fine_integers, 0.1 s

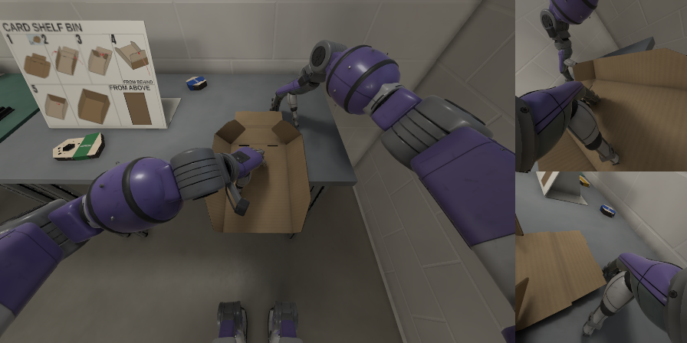R 674 -92 888, -17 2 -99, 76 64 -12, 96, tips 15 -12 123, 21 106 124, 4 107 125, -12 107 122. L 426 19 875, 17 -1 -99, -81 57 -15, 96, tips 15 12 122, 21 -106 124, 4 -107 125, -12 -107 122. Base. Head 0 55. Camera 165 1 1276, 58 0 -82, 0 -100 0
67418,-9212,88824,-12579,-27000,837,9600,1497,-1208,12300,2116,10582,12418,371,10661,12525,-1247,10675,12160,42608,1925,87479,-13797,26540,-1336,9600,1470,1218,12249,2114,-10566,12424,381,-10729,12489,-1249,-10678,12160,0,0,0,1,9590

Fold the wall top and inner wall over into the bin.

66022,-9228,89426,-12297,-27030,920,9600,1565,-1157,12299,2125,10543,12396,374,10661,12522,-1256,10665,12164,42720,1926,86291,-13804,26686,-1226,9600,1508,806,12331,2118,-10537,12398,570,-10947,12587,-1257,-10692,12153,-1,5,-1,2,9586
